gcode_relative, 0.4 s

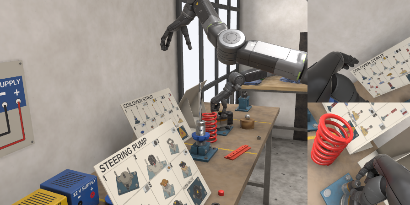R 525 -281 106, -1 -1 -100, 89 46 -2, 12, tips 15 28 124, 15 66 126, 6 44 74, -10 40 65, -22 39 59. L 614 47 501, 0 0 -100, -100 0 0, 96, tips 15 12 123, 21 -106 124, 4 -106 125, -13 -107 122, -28 -104 102. Base. Camera 78 1254 567, 47 -85 -23, -88 -48 -5

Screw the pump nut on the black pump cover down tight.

T1 G91 G1 X0.6 Y0.5 Z0.3 A0.3 B0.1 C21.3 S12.6
